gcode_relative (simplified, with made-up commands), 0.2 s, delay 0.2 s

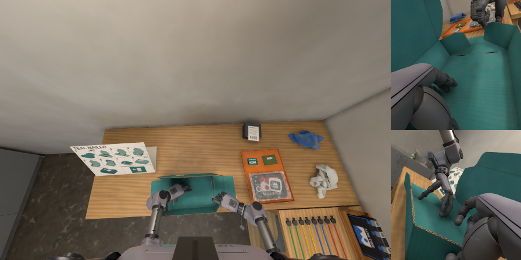R 102 -138 867, 15 46 -87, 42 77 48, 29, tips 16 16 109, 24 76 110, 5 44 74, -11 40 66, -27 38 60. L 127 84 818, -19 -24 -95, -63 77 -7, 96, tips 15 12 123, 26 -105 124, 5 -106 125, -16 -106 122, -40 -102 103. Base. Head 0 69. Camera 216 0 1793, 36 0 -93, 0 -100 0

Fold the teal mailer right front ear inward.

T1 G91 G1 X0.6 Y20.5 Z2.8 A0.6 B-0.9 C4.2 S27.5
T2 G91 G1 X0.0 Y0.0 Z0.0 A0.0 B0.0 C0.0 S88.3
